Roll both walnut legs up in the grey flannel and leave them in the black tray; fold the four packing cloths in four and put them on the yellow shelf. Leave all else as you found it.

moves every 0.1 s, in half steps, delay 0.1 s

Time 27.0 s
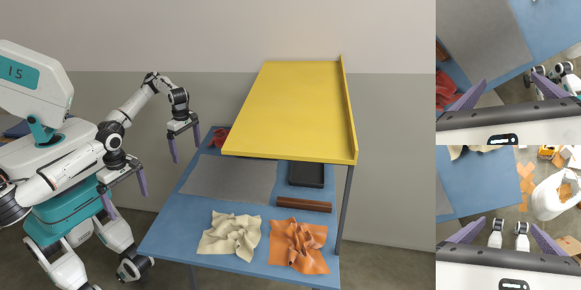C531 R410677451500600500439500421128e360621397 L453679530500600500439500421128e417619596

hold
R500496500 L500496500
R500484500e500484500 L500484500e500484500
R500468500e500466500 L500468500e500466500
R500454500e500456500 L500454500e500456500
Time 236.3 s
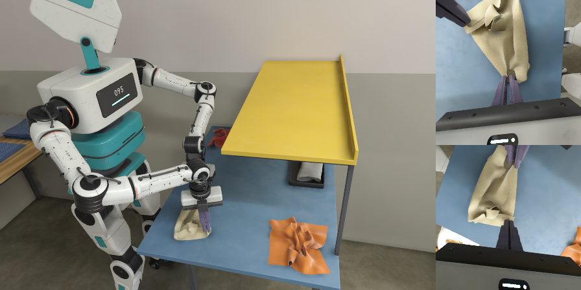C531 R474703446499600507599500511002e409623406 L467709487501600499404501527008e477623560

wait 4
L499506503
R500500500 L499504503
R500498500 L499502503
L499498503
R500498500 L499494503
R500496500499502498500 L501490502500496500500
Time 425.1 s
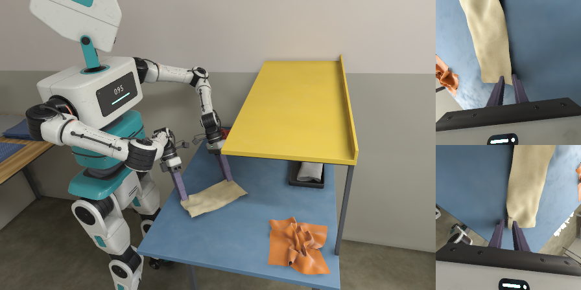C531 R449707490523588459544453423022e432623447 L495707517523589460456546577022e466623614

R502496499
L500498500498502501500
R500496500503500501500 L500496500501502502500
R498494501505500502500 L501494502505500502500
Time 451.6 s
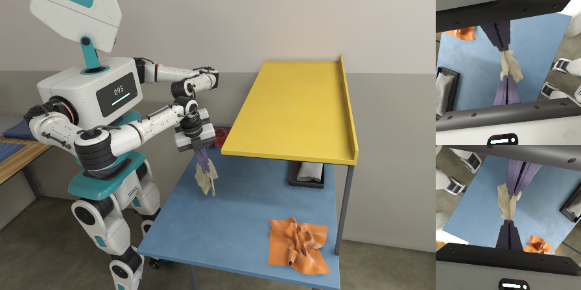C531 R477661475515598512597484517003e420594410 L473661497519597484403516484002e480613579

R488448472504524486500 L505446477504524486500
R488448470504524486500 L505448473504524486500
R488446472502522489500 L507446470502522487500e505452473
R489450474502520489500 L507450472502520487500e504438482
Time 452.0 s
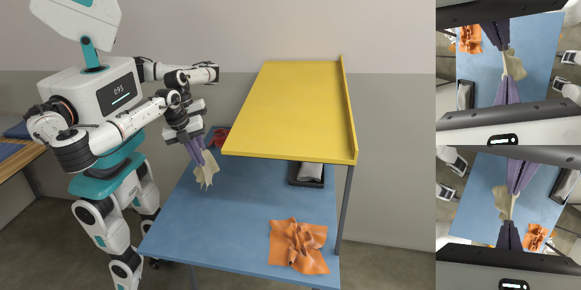C531 R474649469527596511596473498003e411588403 L474649491526595482404526502002e482606572

R490454476503518490500 L506456475502520489500e502450482
R493464481504514492500 L505464479501516491500e501470485
R495478487501510496500 L504478486500510494500e499482490
R500490494499506498500 L504488494e501492496
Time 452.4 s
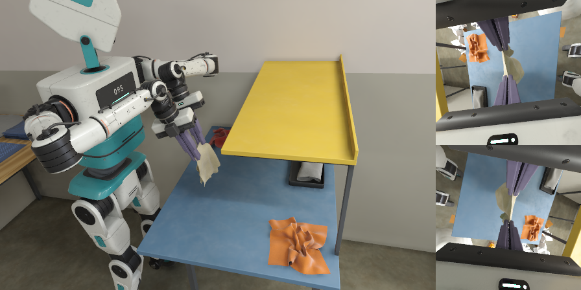C531 R472640464534593509593467486003e405585398 L475640486530593480407534514002e482595568

hold
R500500500 L500500500
hold
hold
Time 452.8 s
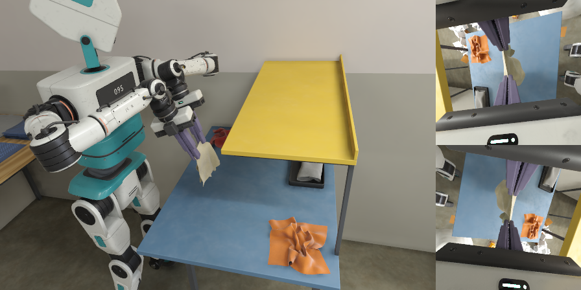C531 R472639463535593508593467485003e404584398 L476639486531593479407534515002e482594567

hold
hold
hold
hold
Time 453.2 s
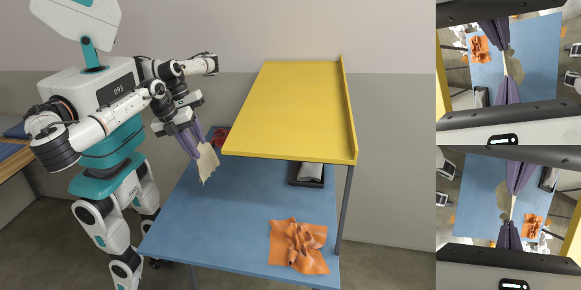C531 R472639463535593508593467485003e404584398 L476639486531593479407534515002e482594567

hold
hold
hold
R503504522501502502500 L505504521501502504500
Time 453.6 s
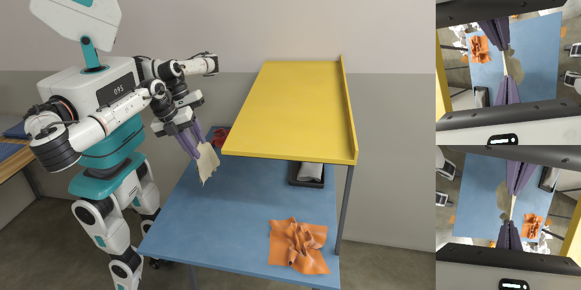C531 R472639463535593508593467485003e404584398 L476639486531593479407534515002e482594567

R506508547502502506500 L510508545502504506500
R509512569503502509500 L514512569501504510500
R512516583505504513500 L516516581503504514500
R510520590505506515500e566494568 L516522588504504518500
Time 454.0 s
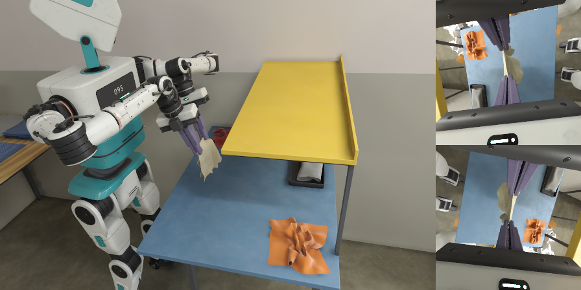C531 R474641475530595509594472483003e411584404 L478641497525595479406529518002e482597577

R508522590505506515500 L514524588506504517500
R508522584505506515500 L512528583506506517500
R506526576505504515500 L509530573504506518500
R503528564505504515500 L507532563504506518500
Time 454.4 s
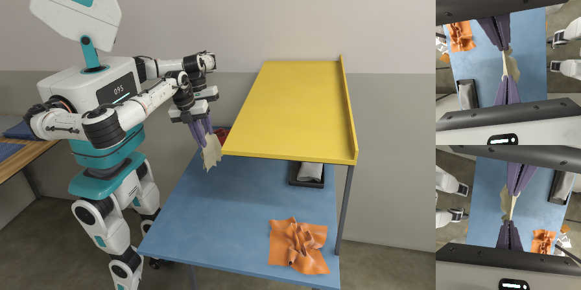C531 R475645491520597511596483479003e425584419 L481646513514597481404518521002e479601597

R500528553505506515500 L503532552506506517500
R495528540505506515500 L499534539506504517500
R493530530505504515500 L495536527505504515500
R495534521 L493540517
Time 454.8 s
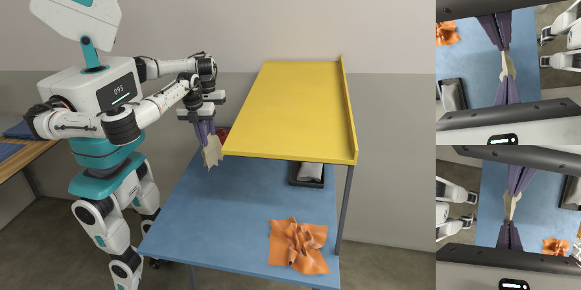C531 R475652504507599514597497474003e431588430 L481654526498599485403502526002e474605608

R493536515 L494544513501500502500
R491538512 L491548510
R492540507e501514502 L490552508e489512517
R494540502e499510498 L494550502498500501500
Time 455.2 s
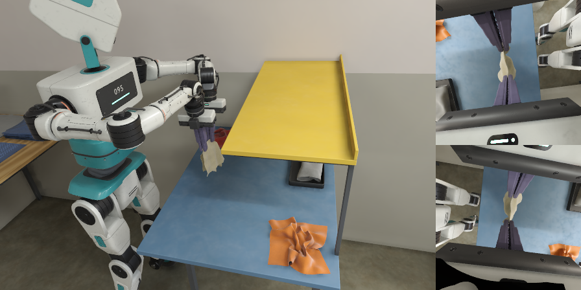C531 R474660508505599515597499474003e433593432 L479664528496599485404500527002e472609611

R497536497e501514496 L496546495
R495532485 L494542483498500501500
R493530473498500501500 L492540471496500501500
R489530463 L489540462496500501500
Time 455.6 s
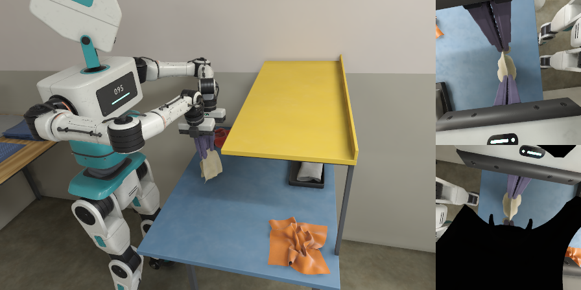C531 R472668506505599515597499474003e432596431 L478674526495599484404500527002e471612612

R490528459 L489538455496500499500
R490528459 L489538455496500499500
R489526462498500501500 L489538455494500502500
R489528462496500501500 L487542456494500502500
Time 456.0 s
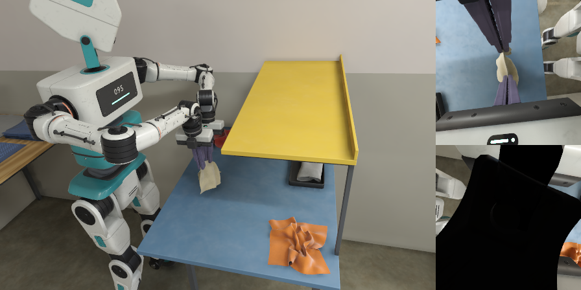C531 R470675497505599514597499474003e429599424 L475682516495598481404500527002e472617605

R489528462 L487544456494500502500
R491526463496502501500 L487540458494500500500
R493520467496502501500 L489534463492500501538
R492512477496500501500 L494524477494500502500
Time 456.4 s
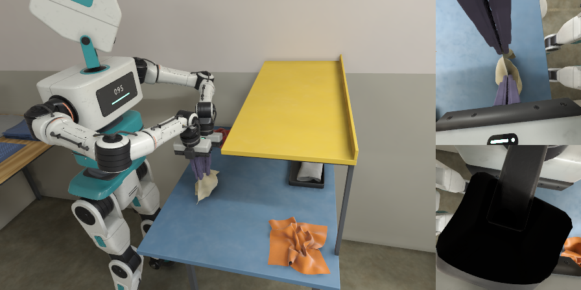C531 R468680490504599512596499474003e426602419 L473690508494597477404500527002e473623599

R495506487 L498514488496500501500
hold
R501500497
R500500494 L501490502
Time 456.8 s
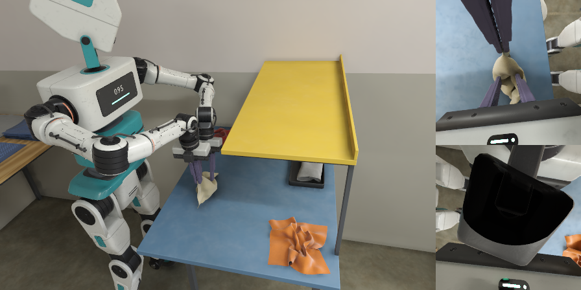C531 R467682487504599510596499474003e425603417 L472694504493596474404500527040e473626597

R496500489 L502480506502500499500
R492500477 L503466509504500499500
R491502467e483490476 L503454516506500498497
R489504462e478492474 L507452525508500497500
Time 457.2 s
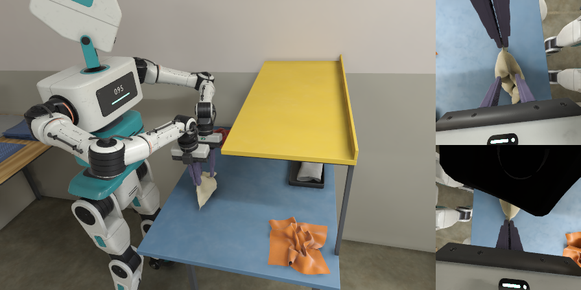C531 R466682484504599510596499474003e423603415 L473690505493597475404500527040e473624598

R488504460 L511456537512500498500
R487508458 L513464550518500496500
R491510456499500503500 L516472558520500495500
R500518468 L511484543516502497500
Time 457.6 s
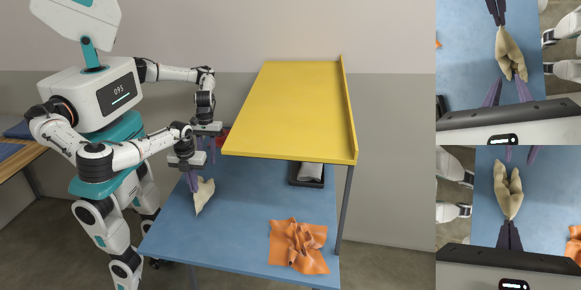C531 R464683475504599510596499474003e418602409 L475680513496598483404501527037e475618600

R514526478496500501500 L505496521510504499500
R528536484 L501504508506504500500
R539542484496500501500 L502506506506504498500
R538544487496502499500 L503508503506504498500
